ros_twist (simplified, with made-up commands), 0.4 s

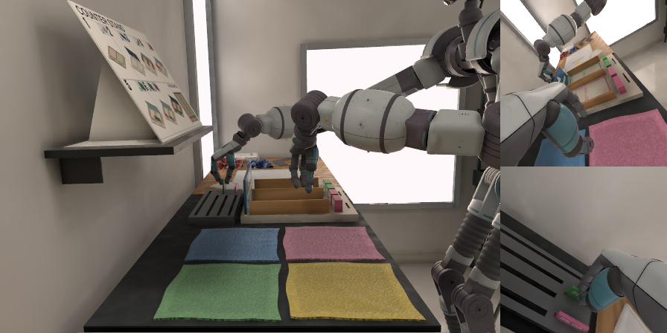R 948 -195 84, 0 0 -100, 100 0 0, 1, tips 21 48 153, 30 69 155, 5 69 155. L 644 253 164, 1 1 -100, -25 97 0, 47, tips 21 -24 153, 30 -91 155, 5 -92 155. Base. Camera 724 1413 434, 7 -98 -18, -100 -6 -4

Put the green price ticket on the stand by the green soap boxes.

right_twist: {linear: {x: 0.000, y: 0.000, z: 0.024}, angular: {x: 0.00, y: -0.02, z: 0.00}}
right_gripper: {position: 0.000}
right_thumb: {thumb_x: 0.000, thumb_y: 0.000, thumb_z: 0.000}
right_index: {index_x: 0.000, index_y: 0.000, index_z: 0.000}
right_middle: {middle_x: 0.000, middle_y: 0.000, middle_z: 0.000}
left_twist: {linear: {x: 0.000, y: 0.000, z: 0.000}, angular: {x: 0.00, y: 0.00, z: 0.00}}
left_gripper: {position: 0.047}
left_thumb: {thumb_x: 0.000, thumb_y: 0.000, thumb_z: 0.000}
left_index: {index_x: 0.000, index_y: 0.000, index_z: 0.000}
left_middle: {middle_x: 0.000, middle_y: 0.000, middle_z: 0.000}
cmd_vel: {linear: {x: 0.000, y: 0.000}, angular: {z: 0.000}}
